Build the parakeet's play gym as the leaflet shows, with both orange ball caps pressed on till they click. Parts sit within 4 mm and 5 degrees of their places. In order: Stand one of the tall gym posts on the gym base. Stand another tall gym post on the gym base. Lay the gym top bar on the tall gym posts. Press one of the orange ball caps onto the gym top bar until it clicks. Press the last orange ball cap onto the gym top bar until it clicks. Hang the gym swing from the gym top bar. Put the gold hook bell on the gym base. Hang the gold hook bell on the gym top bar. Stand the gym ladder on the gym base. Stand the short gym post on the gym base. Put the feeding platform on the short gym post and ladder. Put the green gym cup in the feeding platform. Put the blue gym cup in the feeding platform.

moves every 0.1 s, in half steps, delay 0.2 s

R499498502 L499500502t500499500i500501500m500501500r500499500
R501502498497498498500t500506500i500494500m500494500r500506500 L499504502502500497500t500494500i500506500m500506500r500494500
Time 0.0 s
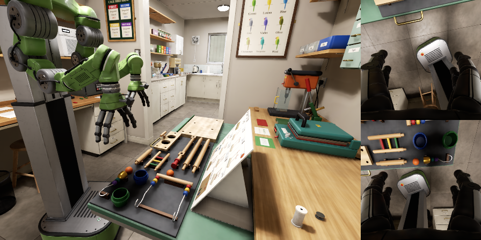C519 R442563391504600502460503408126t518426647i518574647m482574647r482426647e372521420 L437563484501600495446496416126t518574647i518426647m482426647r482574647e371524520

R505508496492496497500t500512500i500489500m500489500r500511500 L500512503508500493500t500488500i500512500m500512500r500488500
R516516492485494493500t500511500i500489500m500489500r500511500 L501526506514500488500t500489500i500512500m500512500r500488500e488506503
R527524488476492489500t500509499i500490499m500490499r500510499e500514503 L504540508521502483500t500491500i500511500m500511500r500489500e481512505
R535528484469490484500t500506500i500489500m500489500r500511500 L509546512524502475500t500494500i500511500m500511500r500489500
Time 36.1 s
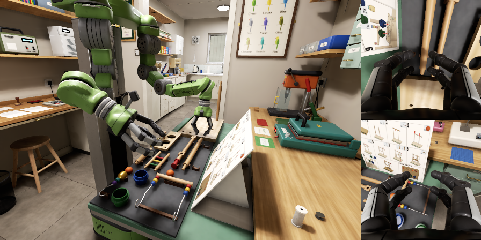C519 R484555355582558497496500400039t518472647i518527646m482528646r482473646e415540429 L529591453495600496405497531028t519522647i518478646m482478646r482522646e475535507

L487504485
L495500496
hold
hold
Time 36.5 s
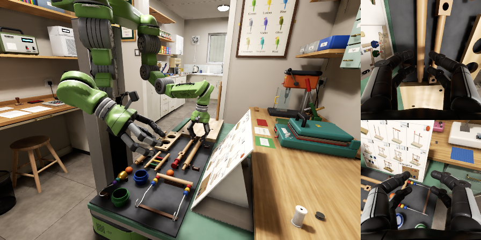C519 R484555355582558497496500400039t518472647i518527646m482528646r482473646e415540429 L525593448494600503407493535028t519522647i518478646m482478646r482522646e476534502

hold
L499500502
L499500504
L499502504
hold
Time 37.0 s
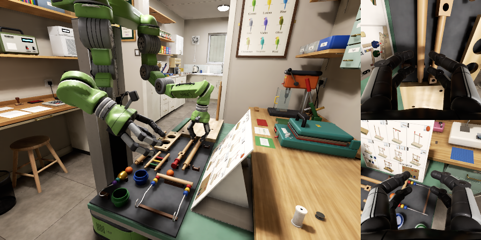C519 R484555355582558497496500400039t518472647i518527646m482528646r482473646e415540429 L525593448494600502407494535028t519522647i518478646m482478646r482522646e476534502

hold
hold
L499504502
L498514503
L498526503
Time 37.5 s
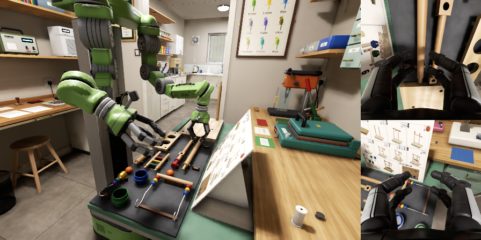C519 R484555355582558497496500400039t518472647i518527646m482528646r482473646e415540429 L525593448494600502407494535028t519522647i518478646m482478646r482522646e476534502

L496536502499500502500
L496540502
L498538503500500500500
L498530503
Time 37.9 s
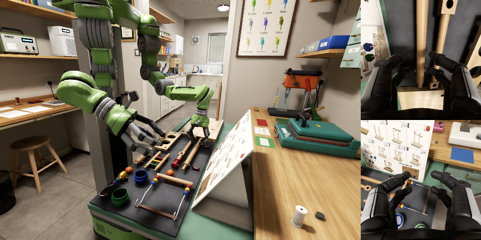C519 R484555355582558497496500400039t518472647i518527646m482528646r482473646e415540429 L525601448493600502407493535028t519522647i518478646m482478646r482522646e476536502

L498526503
L496518502
L498512503
L499506502500500500500
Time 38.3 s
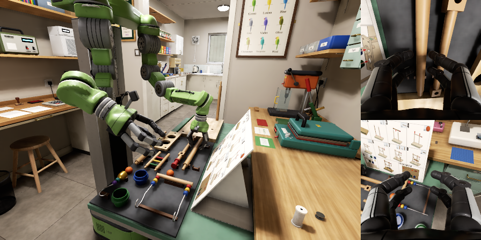C519 R484555355582558497496500400039t518472647i518527646m482528646r482473646e415540429 L525606448493600503407493535028t519522647i518478646m482478646r482522646e476538502

hold
hold
hold
hold
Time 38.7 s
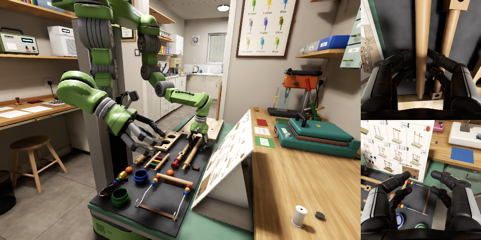C519 R484555355582558497496500400039t518472647i518527646m482528646r482473646e415540429 L525607448493600503407493535028t519522647i518478646m482478646r482522646e476538502

hold
L498496503
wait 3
Lt500494500i500505500m500505500r500495500
Lt500490500i500510500r500490500
Lt500495500i500506500m500505500r500495500
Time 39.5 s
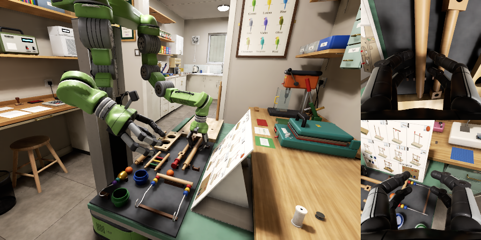C519 R484555355582558497496500400039t518472647i518527646m482528646r482473646e415540429 L524607448493600503407493535028t519522647i518478646m482478646r482522646e476538502

Lt499500500i500499500m500505500r500495500
Lt500495498i500506498m500506498r500495498
Lt500489496i500515495m500513495r500487495
Lt500484494i500522491m500520491r500479491
Lt500484493i500522490m500521490r500479490
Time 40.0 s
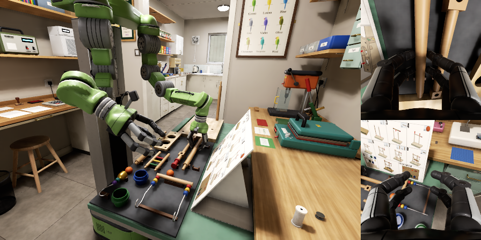C519 R484555355582558497496500400039t518472647i518527646m482528646r482473646e415540429 L524607448493600503407493535017t518516647i518483647m482483647r482516647e476538502

hold
Lm500520491r500480491
Li500521491
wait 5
L500492503
L502482501
L504466505498500499500
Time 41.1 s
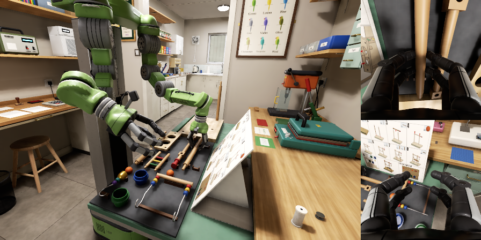C519 R484555355582558497496500400039t518472647i518527646m482528646r482473646e415540429 L524607448493600503407493535016t518515646i518484646m482483646r482515646e476538503

L507452510496498499500
L512446527487496500500
L520448546478494499500
L529456568471490498500
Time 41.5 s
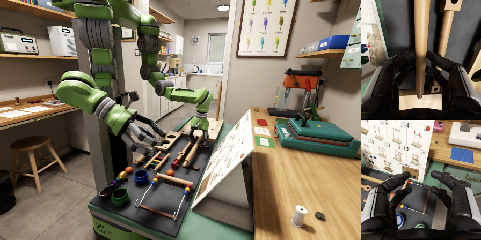C519 R484555355582558497496500400039t518472647i518527646m482528646r482473646e415540429 L526599449494600500406494535016t518515646i518484646m482483646r482515646e475537505

L533464578467486497500
L536470581464486498500
L535470580462486496500
L533470576462484496500
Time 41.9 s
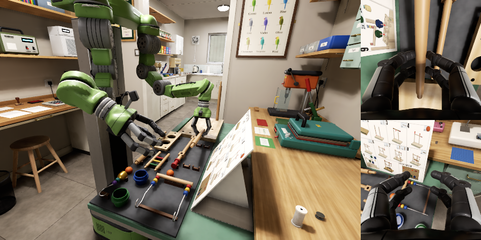C519 R484555355582558497496500400039t518472647i518527646m482528646r482473646e415540429 L533590464497597475404504526016t518515646i518484646m482484646r482515646e469539519

L532470573464484498500
L532470570464484498500
L530472569464484498500
L527474566463482499500
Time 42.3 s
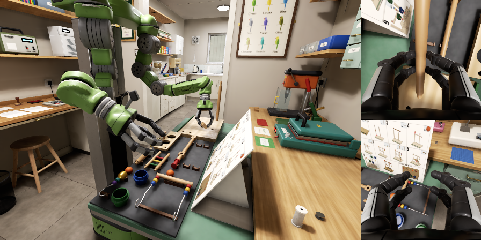C519 R484555355582558497496500400039t518472647i518527646m482528646r482473646e415540429 L539584477502588453402510515016t518515646i518484646m482484646r482515646e464540527

L527476564463482499500
L525478559464482498500
L525478557464482498500
L523482555464482498500
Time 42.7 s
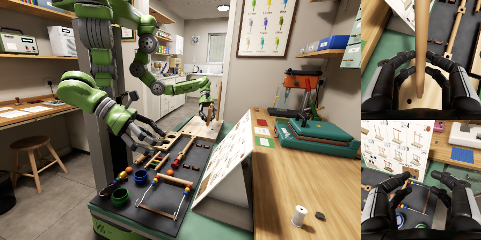C519 R484555355582558497496500400039t518472647i518527646m482528646r482473646e415540429 L546578490510572432401513499016t518515646i518484646m482484646r482515646e463541531

L521484554464482498500
L519490550464482495500
L518492549464482495500
L516496545464484498500
